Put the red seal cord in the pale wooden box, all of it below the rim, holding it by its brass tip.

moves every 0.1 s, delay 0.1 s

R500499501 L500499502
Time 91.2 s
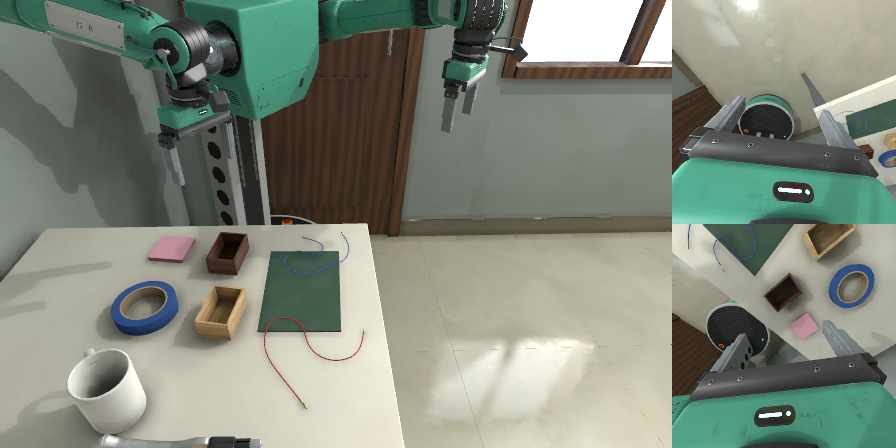C537 R439594420500600500442500418110e352523448 L566588463500600500443500418110e563547556

R499501502 L500501502
R499507502e501509498 L500507501e499509498
R500515501e501517498 L500515501e499517498
R500522501e502523497 L499522501e499523498
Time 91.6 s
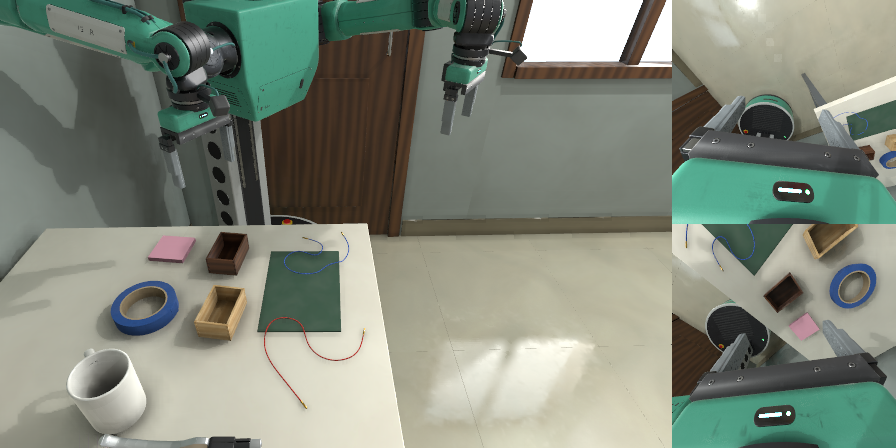C537 R439597420500600500442500418110e351524448 L566590463500600500443500418110e564548555

R500524501e502523497 L499524501e500524498
R500521502e501521498 L500521502e499522499
R500519502e501521498 L500519502e499521499
R499518501e501521498 L500518502e499521498
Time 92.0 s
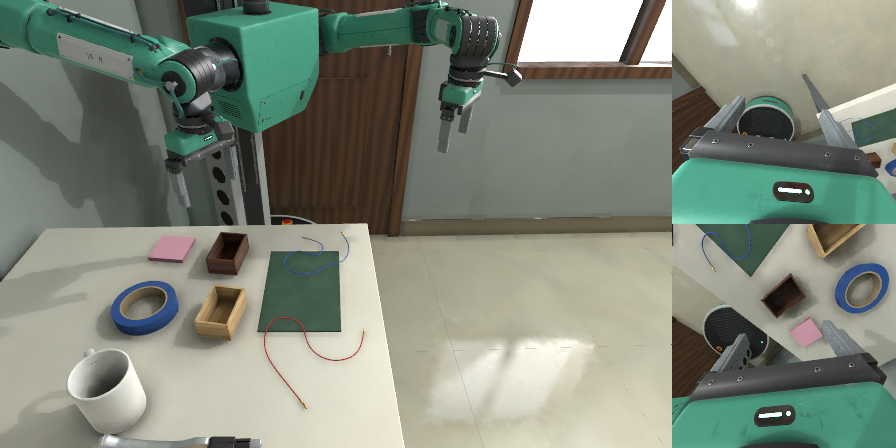C537 R439607420500600500442500418110e352533447 L566601463500600500443500418110e564557556

R499517501e501520498 L500518501e499520498
R500517501e501520498 L499517501e499519498
R500517502e502520498 L499517502e498519498
R500516501e501521499 L500516502e498520498
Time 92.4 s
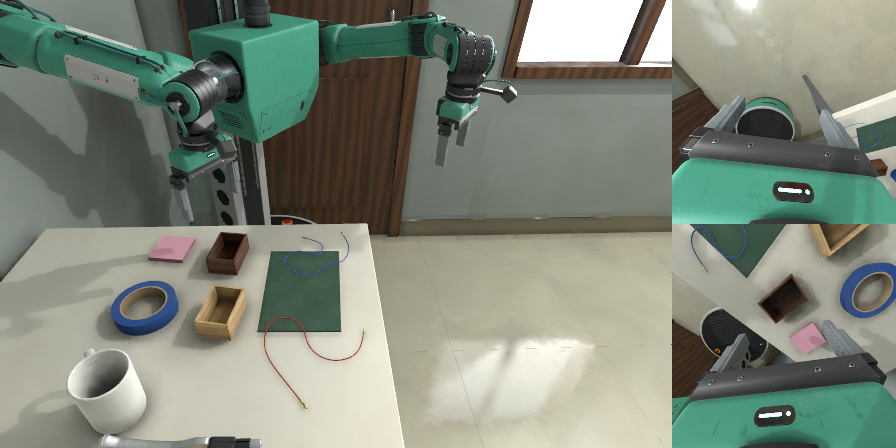C537 R439615420500600500442500418110e352542447 L566609463500600500443500418110e564566555

R499511501e501518500 L500512502e497517498
hold
hold
R500499502
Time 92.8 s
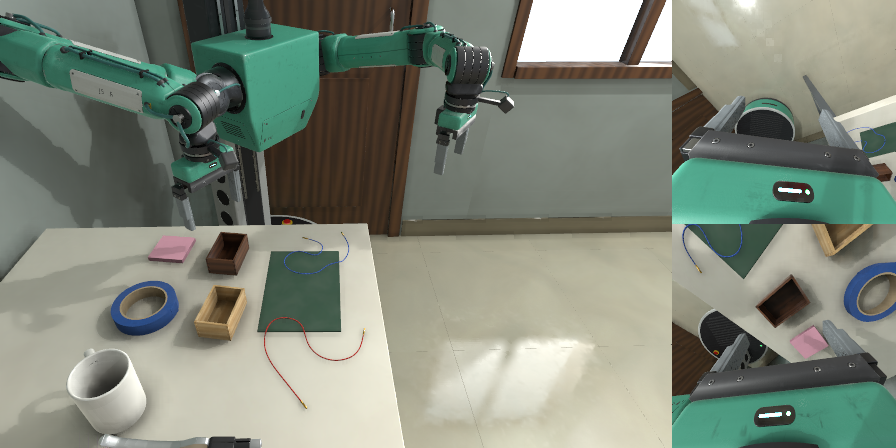C537 R439619419500600500442500418110e352548448 L566613463500600500443500418110e563572556

hold
hold
R508501495500504500493
R518502489500508500479
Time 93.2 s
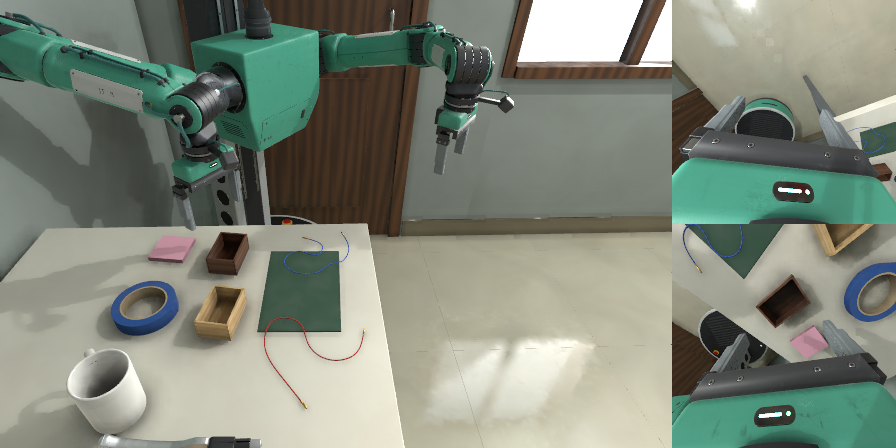C537 R440619419500600500442500419110e352548448 L566613463500600500443500418110e563572555

R529504482500511500500e526513470
R535504478499514500486e531518466
R537504476499516500500e536507471
R537504475500516500500e543490479
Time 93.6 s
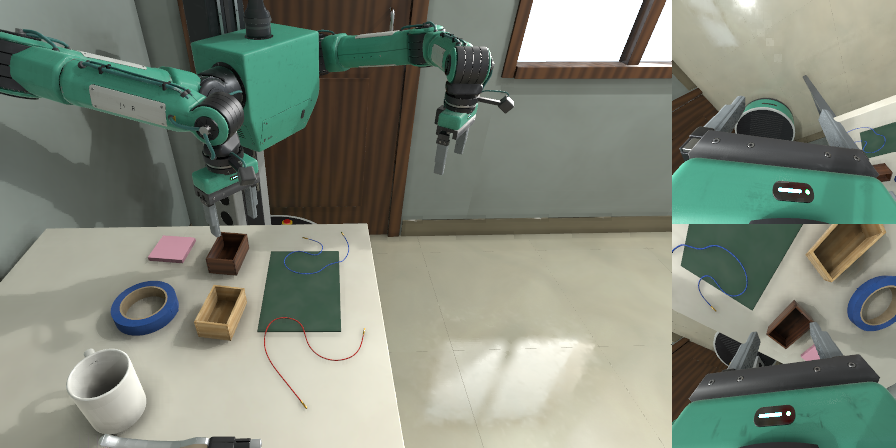C537 R452621411500600500428500431075e362552437 L566613463500600500443500418110e563572555

R539504475500516499486e549480485
R542504474499517499500 L500499502
R544505472499518499486
R545505471499518499500
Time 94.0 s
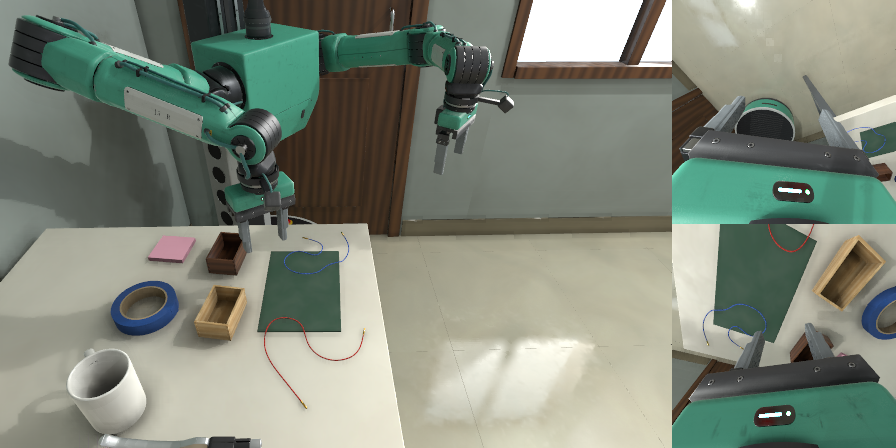C537 R469623399499600500413499451051e382546430 L566613463500600500443500418110e563572556

R545505471499518499486
R545505471499518499500
R545506471499519499486
R545507472499519499500
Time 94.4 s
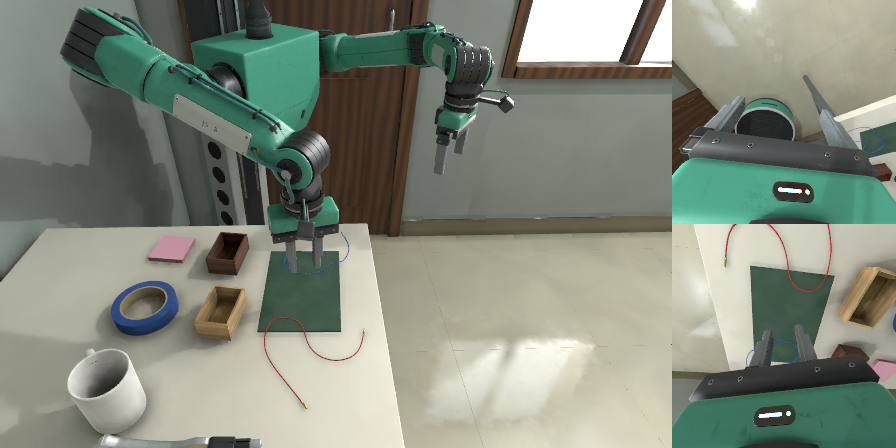C537 R488626386499600501403500476023e406543426 L566613463500600500443500418110e563571555

R544511472499518499500e554522491
R541517473499518499500e552528492
R536524476499518499500e550528495
R528527483498516500500e540530495
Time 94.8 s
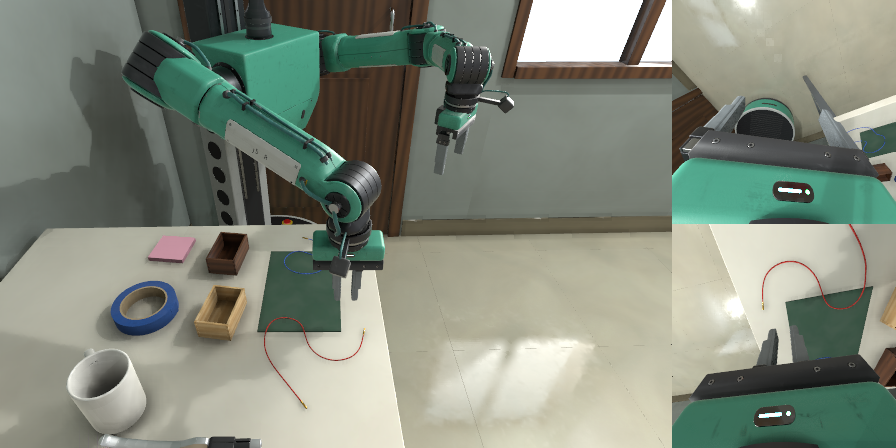C537 R506633374500600501400500503018e429550423 L566613463500600500443500418110e563571556

R518527490499513500500e525531494
R508521496499508499500
R503512499499505499500
hold
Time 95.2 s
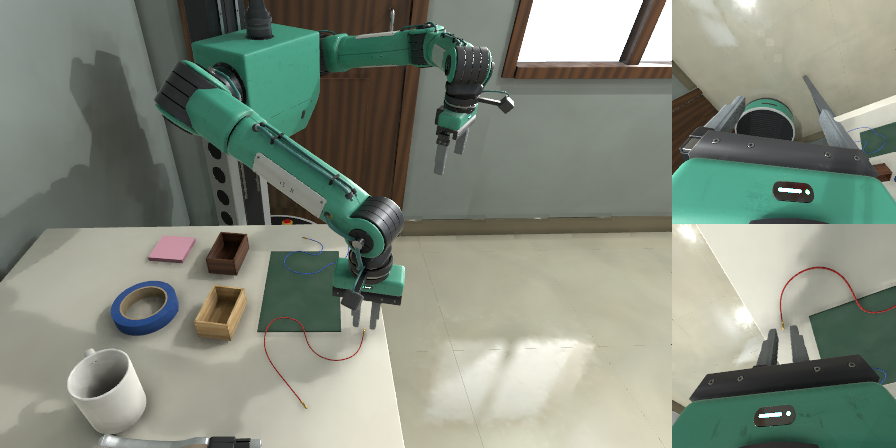C537 R513644369500600500402500520018e440560421 L566613463500600500443500418110e563571556

hold
hold
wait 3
R499498502
R499497503
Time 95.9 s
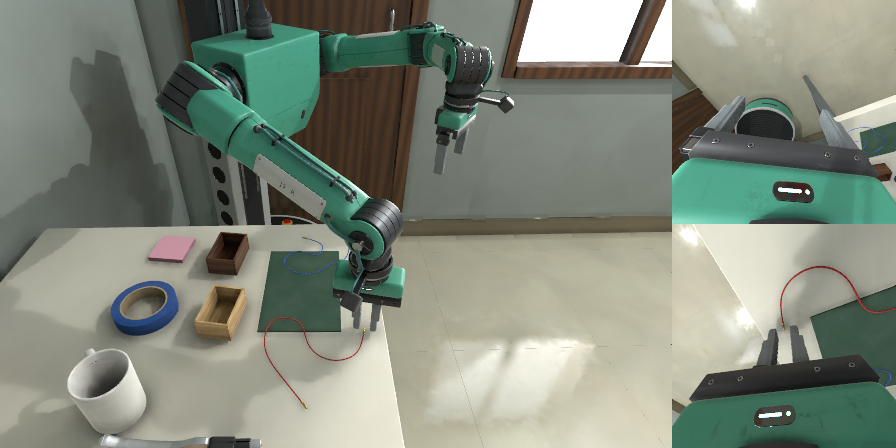C537 R513644369500600500402500521018e440561421 L566613463500600500443500418110e563571556

hold
hold
hold
R499499501
R499501500
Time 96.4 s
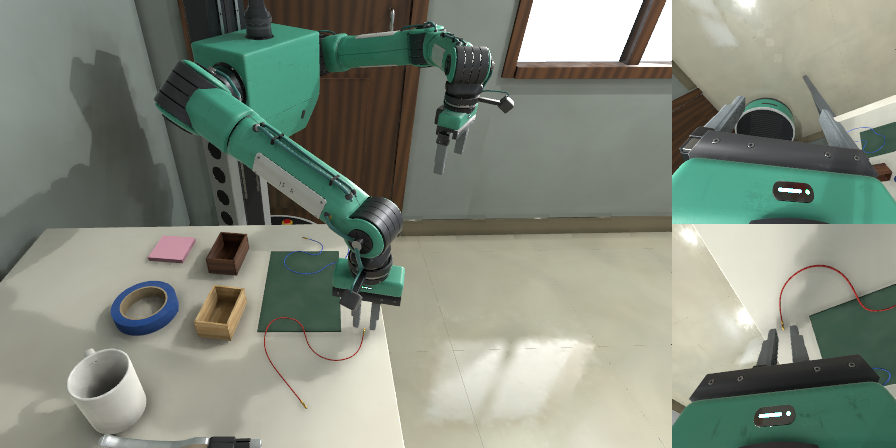C537 R513644370500600500402500521018e440560421 L566613463500600500443500418110e563571556

R499502500500501500500
R499503500500502500500
R499503500
R499503500
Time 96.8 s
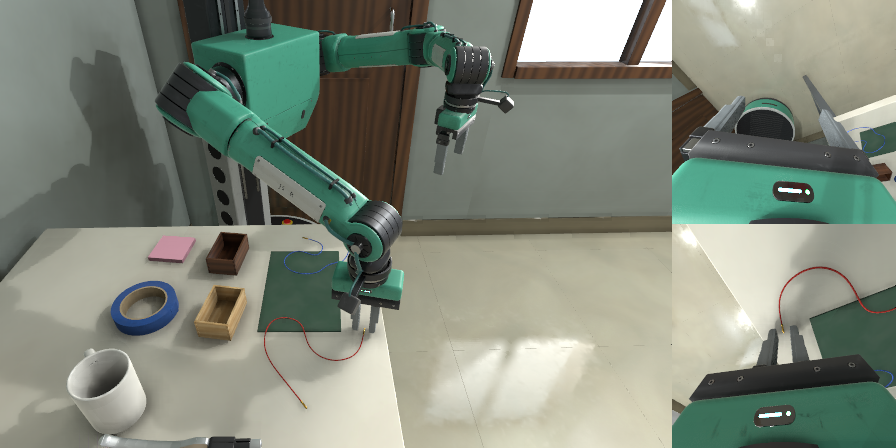C537 R512645369500600500403500523018e440561420 L566613463500600500443500418110e563571556

R500502501
R500502502
R500502502
R499503502
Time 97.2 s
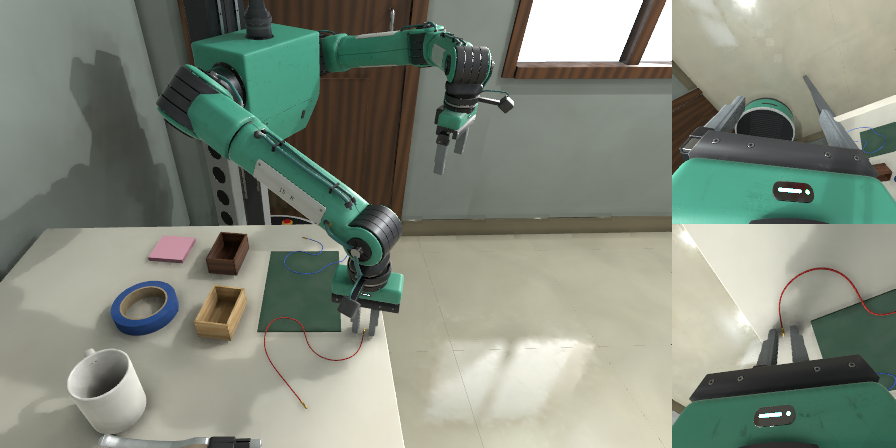C537 R512647369500600500403500523018e440562420 L566613463500600500443500418110e563571556

R500499501
hold
hold
R499499502
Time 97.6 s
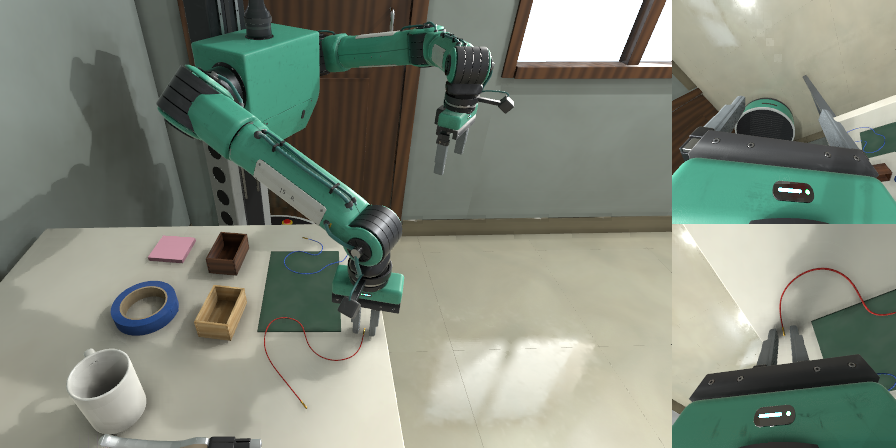C537 R512647369500600500403500523018e440562420 L566613463500600500443500418110e563572555

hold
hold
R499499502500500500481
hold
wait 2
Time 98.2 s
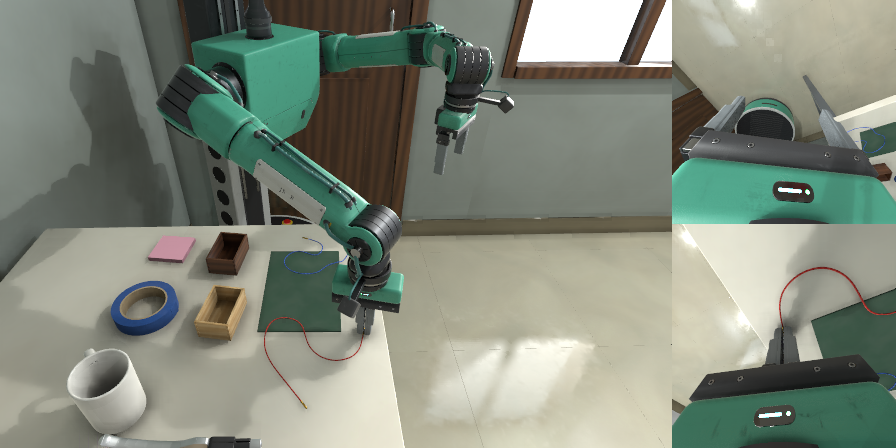C537 R512647369500600500403500523002e440562420 L566613463500600500443500418110e563571556

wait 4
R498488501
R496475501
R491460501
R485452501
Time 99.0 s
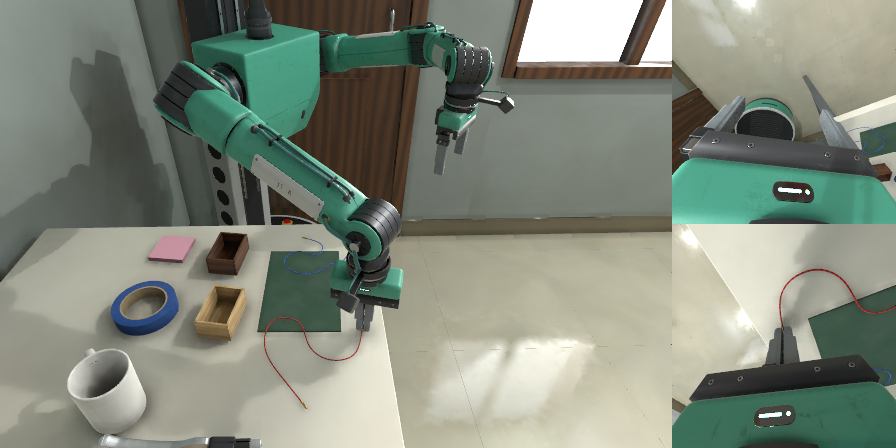C537 R512642369500600500403500523002e439560421 L566613463500600500443500418110e563571555

R479449500
R474451499500499501500
R471453499
R470454499500499500500
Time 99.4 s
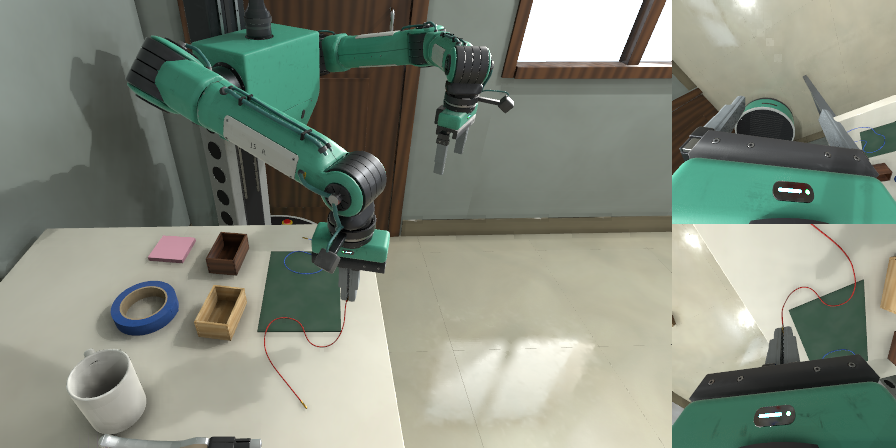C537 R503622368500600500402500522002e428551422 L566613463500600500443500418110e563571556

R469455499499499500500
R468455499499499500500
R469455500498499500500
R469455499498499500500
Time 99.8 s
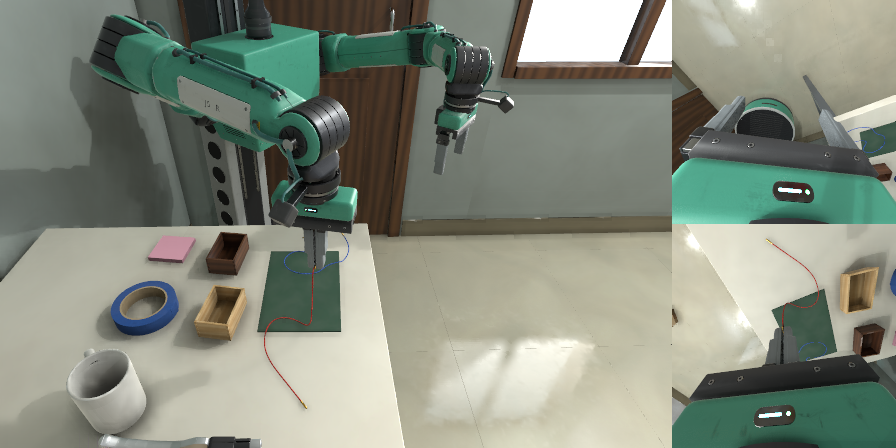C537 R490603368501600499402501521002e415544425 L566613463500600500443500418110e563571556

R468455499498499500500
R468455499498499500500
R469454500498498500500
R470454501498499500500
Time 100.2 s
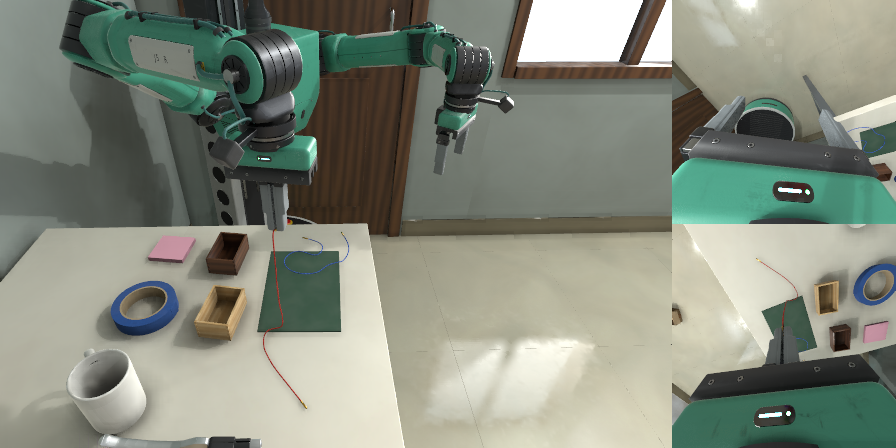C537 R476585367502600496402503519002e404539428 L566613463500600500443500418110e563572556

R470454504497499500500
R471455508497499500500
R472455514498499500500e485486514
R474456519498499500500
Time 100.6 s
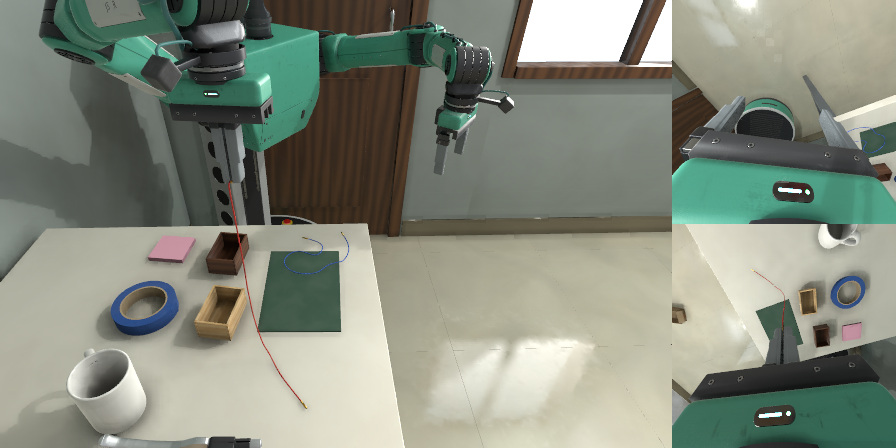C537 R463566368503600492402504517002e395535433 L566613463500600500443500418110e563572556

R477456525498499501500
R479459527498499501500
R485470523498499500500
R491482515498500500500
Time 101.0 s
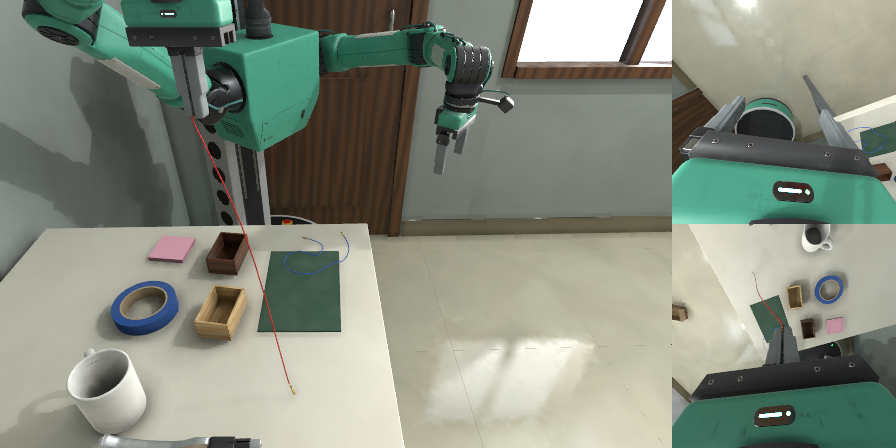C537 R453548377503599489401504515002e387529440 L566613463500600500443500418110e563572555

R496490507498500500500
R499492503498500499500
R500493502498500499500
R500492502497500499500
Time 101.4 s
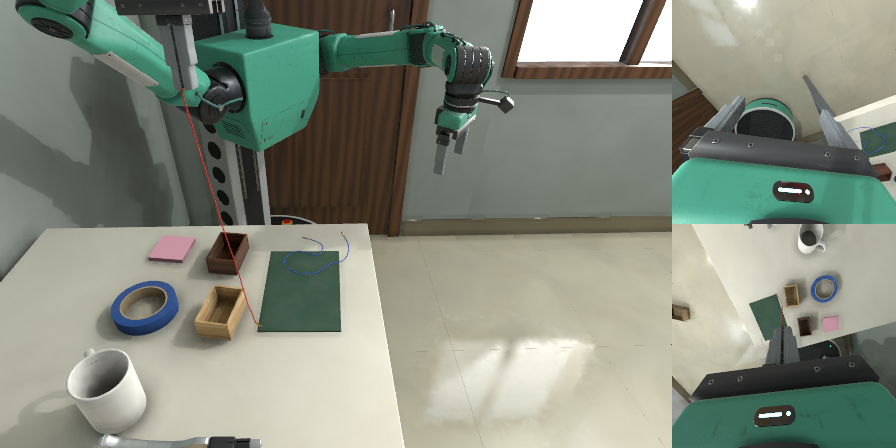C537 R451542381503599486401506515002e385527442 L566613463500600500443500418110e563572555

R500486502
R500479502498500500500
R501476502497500500500
R501476502
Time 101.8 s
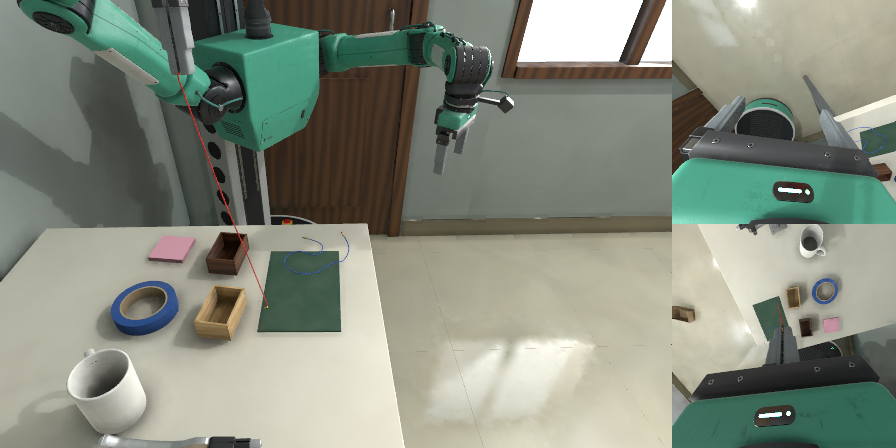C537 R451537381504598483401507515002e386525444 L566613463500600500443500418110e563572555

R500475502
R500476502499500499500
R500478502
R499481501
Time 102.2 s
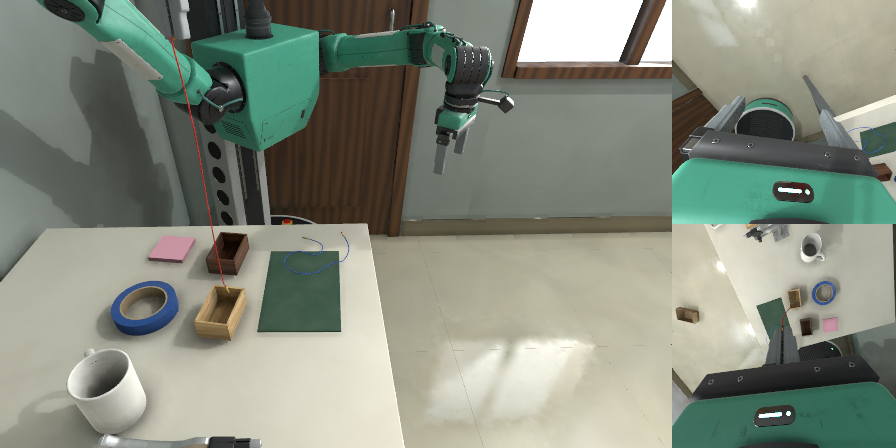C537 R451527381505598481401508514002e391521446 L566613463500600500443500418110e563572555

R500488501
R500495502
hold
hold
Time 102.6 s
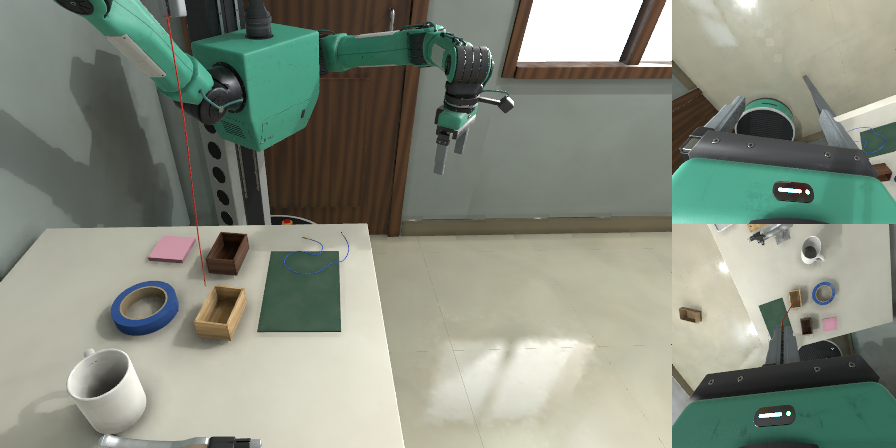C537 R451522381505598481401508514002e395519447 L566613463500600500443500418110e563572555

hold
hold
hold
hold
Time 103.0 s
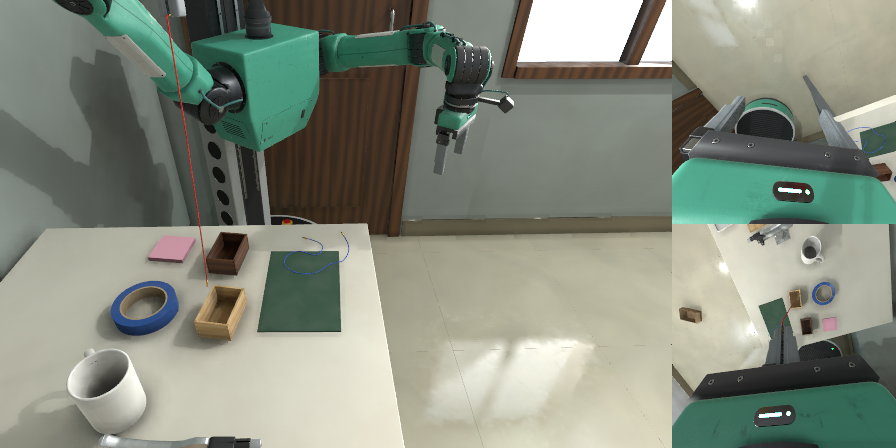C537 R451522381505598481401508514002e394519447 L566613463500600500443500418110e563571555

hold
hold
hold
hold
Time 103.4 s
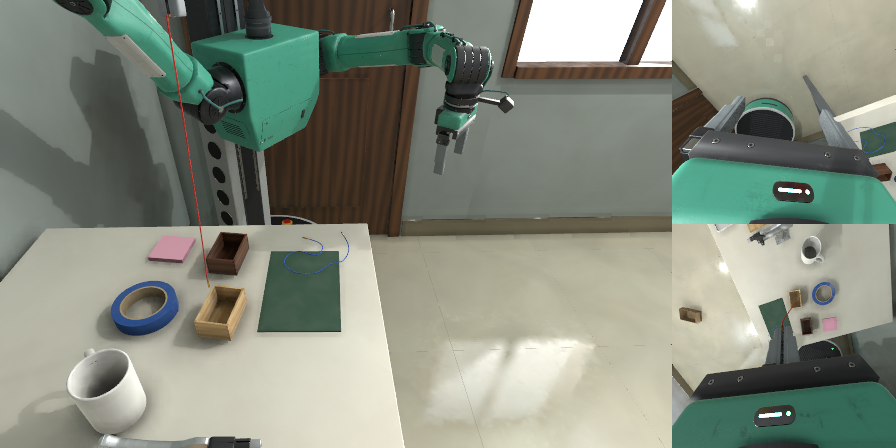C537 R451522381505598481401508514002e394519447 L566613463500600500443500418110e563572555

hold
hold
R499503501
R499508501
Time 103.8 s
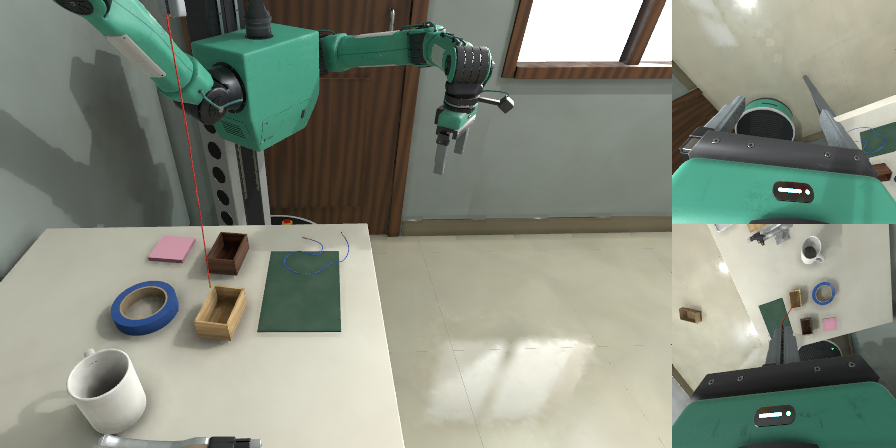C537 R451522381505598481401508514002e394519447 L566613463500600500443500418110e563572555

R498510500
R497510500
R497509500
R497509499
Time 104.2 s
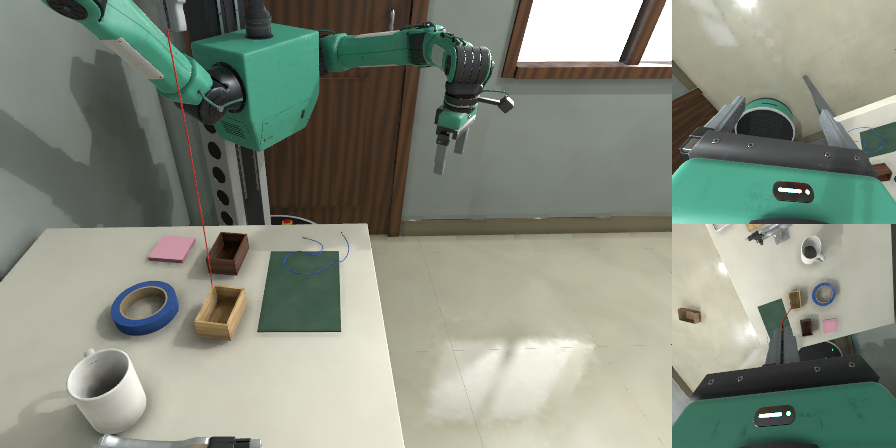C537 R450526380505598481401508515002e391521446 L566613463500600500443500418110e563572555

R496510499501500500500
R496510498
R496509498
R496509498500500501500
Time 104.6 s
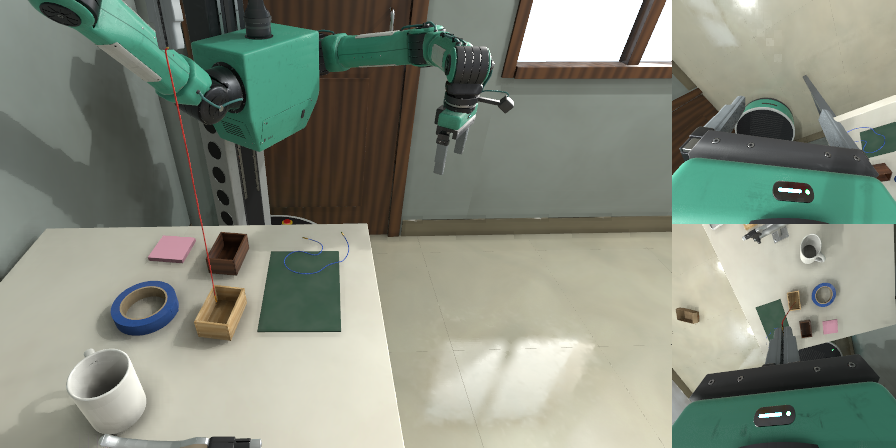C537 R449531379505598481401508514002e388524445 L566613463500600500443500418110e563572555

R496509499
R497509499
R497509499
R497510499501500500500
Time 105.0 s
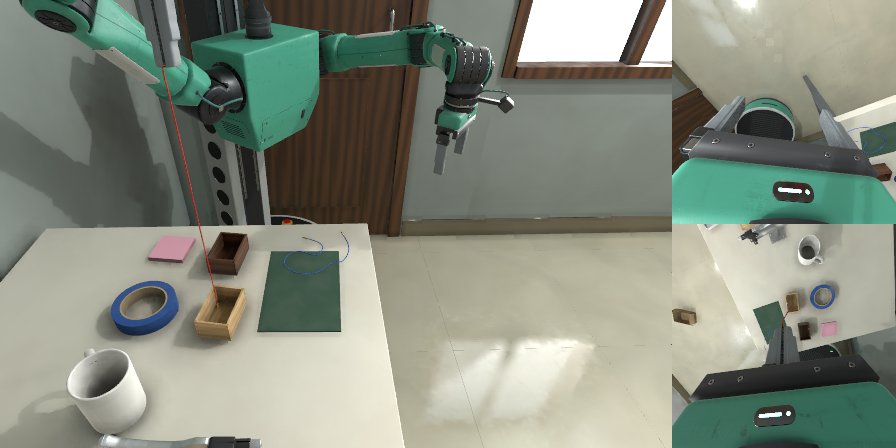C537 R448535377504598481401507515002e386526443 L566613463500600500443500418110e563572555

R497510500
R498510500
R498509501501500500500
R499509502
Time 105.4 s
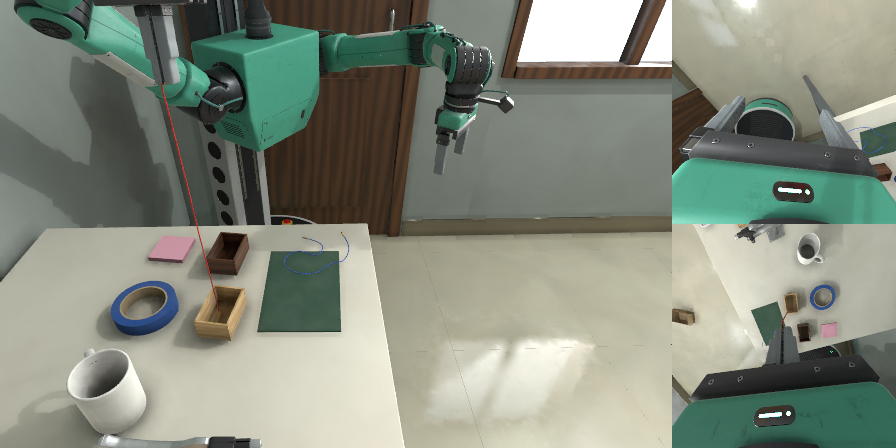C537 R447540376504598482401507515002e384528442 L566613463500600500443500418110e563572555

R500509502
R500510502
R499510502501500500500
R499509502
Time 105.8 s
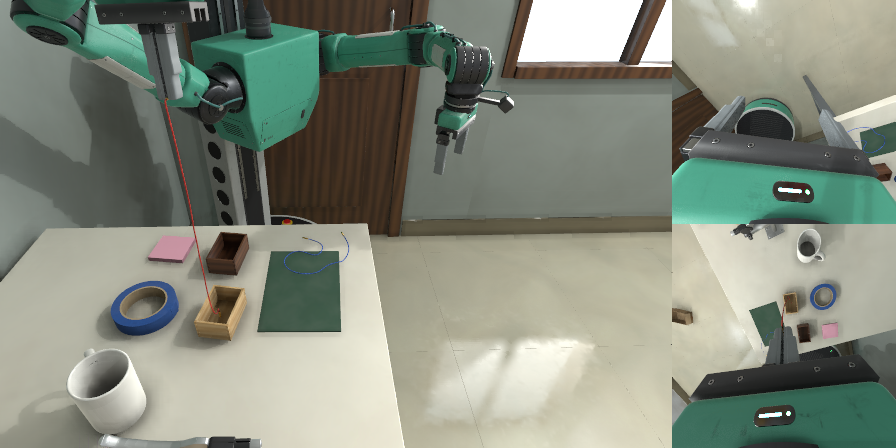C537 R447545376504599483401507515002e382530441 L566613463500600500443500418110e563572555

R500510502501500500500
R500511502
R499514503501500500500
R499516504502500501500
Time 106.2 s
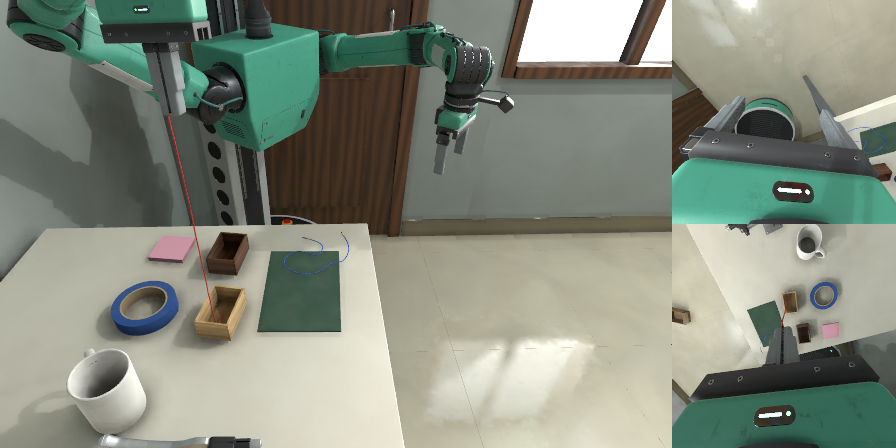C537 R447550376504599485401506515002e380533440 L566613463500600500443500418110e563572555

R500518504
R501521504502500500500
R501523505502499500500
R501524506503499501500
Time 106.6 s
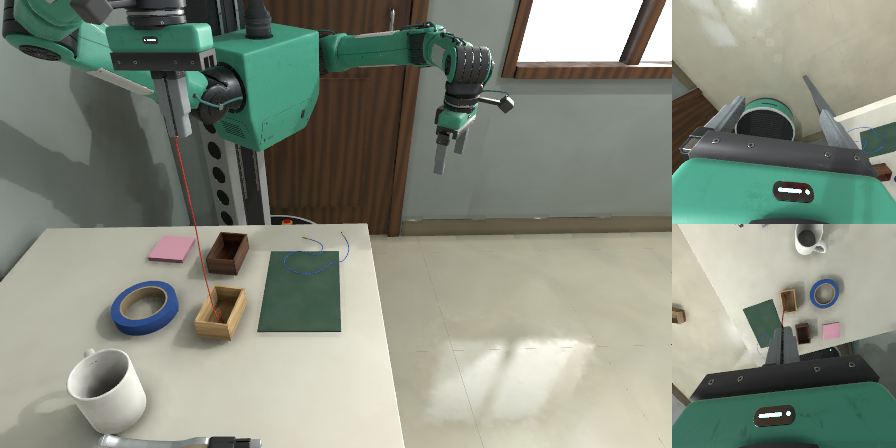C537 R447558377503599487401505515002e377536438 L566613463500600500443500418110e563572555

R501525506503500501500
R501525506
R500526506502500500500
R500527505503500500500
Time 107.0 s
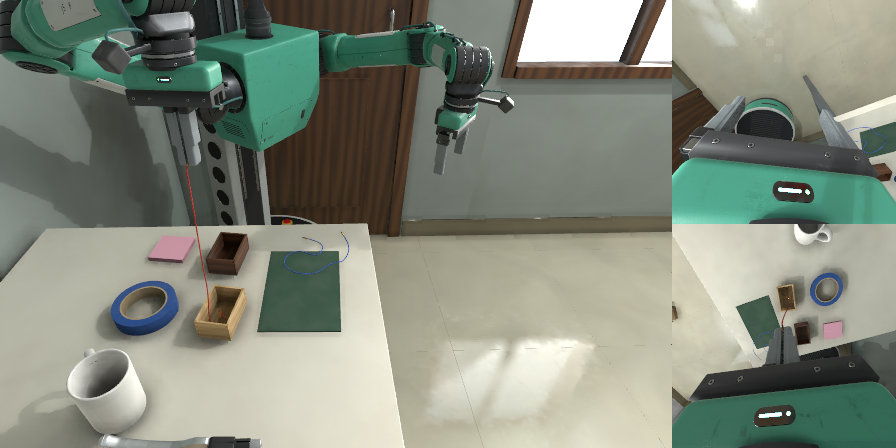C537 R448570379502600491401503514002e374541436 L566613463500600500443500418110e563572555

R500529504503500501500
R500530504503500501500
R500531503503500501500
R499533502
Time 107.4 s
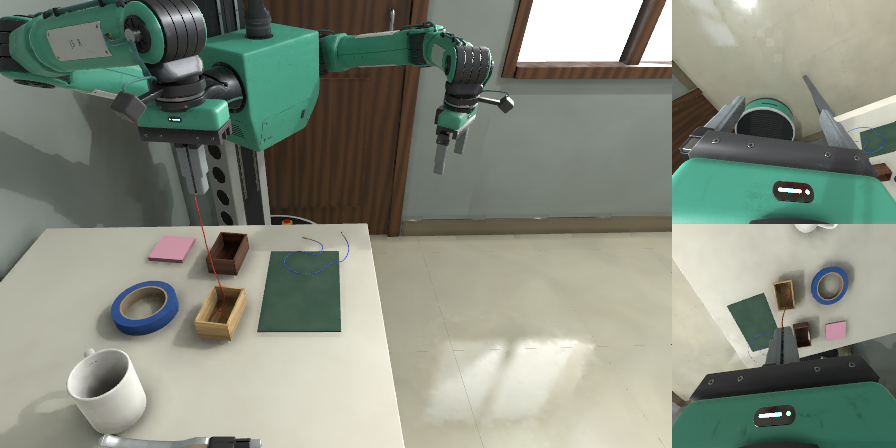C537 R448582380501600495401502514002e372547433 L566613463500600500443500418110e563572555

R499537502502500500500
R499540502503500500500
R498542502
R499544503501500500500
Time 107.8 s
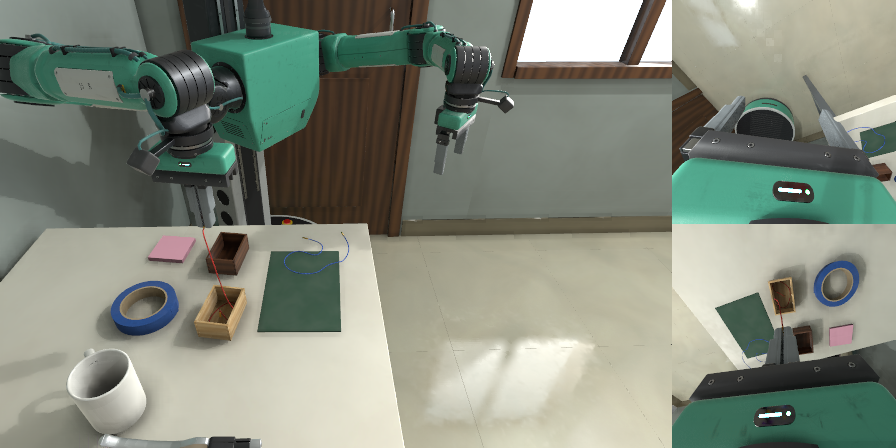C537 R448599380500600499401500515002e370555430 L566613463500600500443500418110e563572555

R499544504
R499544504
R499544504
R499544503500500500500
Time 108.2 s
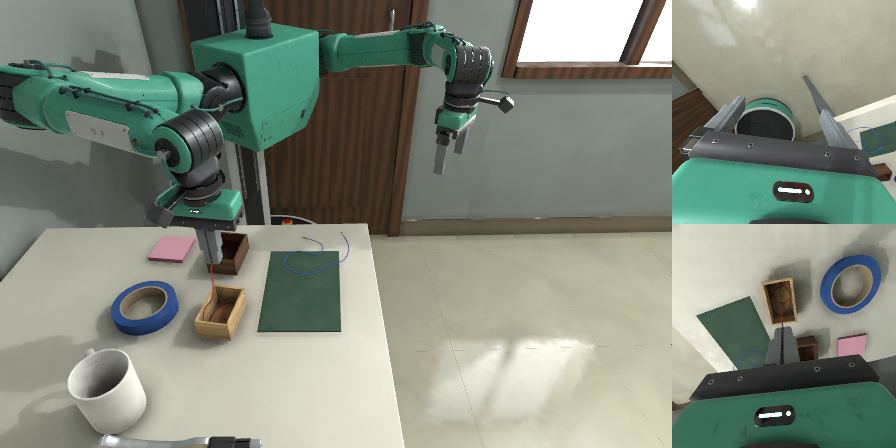C537 R448618381500600500401500515002e368564428 L566613463500600500443500418110e563572556

R499542503
R499539502
R499531502
R499521502
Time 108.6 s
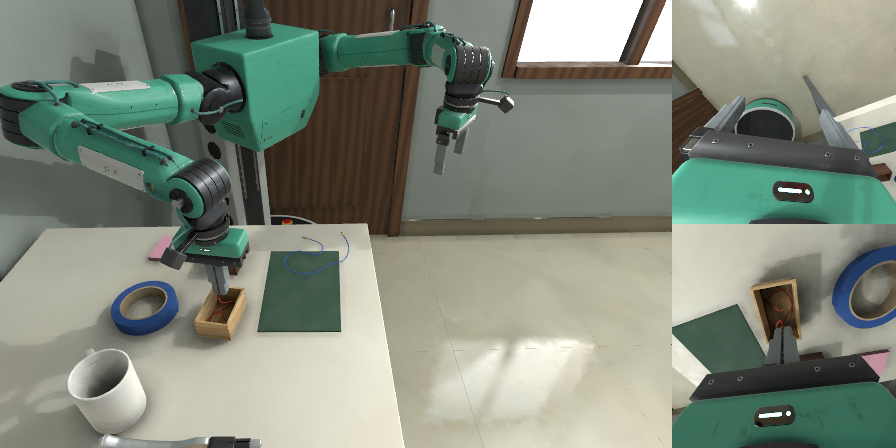C537 R448637381499600500401499515002e367571426 L566613463500600500443500418110e563572556

R499510502
hold
hold
hold
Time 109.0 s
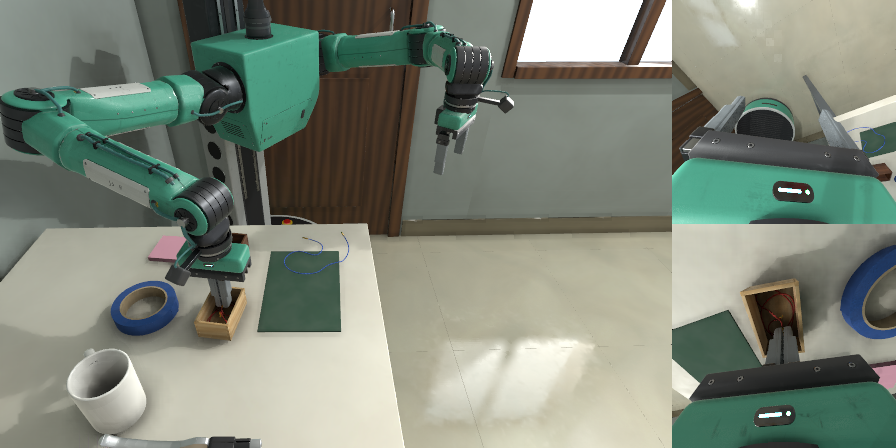C537 R448643381500600500401500514002e367573425 L566613463500600500443500418110e563572556

R500499501500500500510
R500499501500500500508
hold
hold
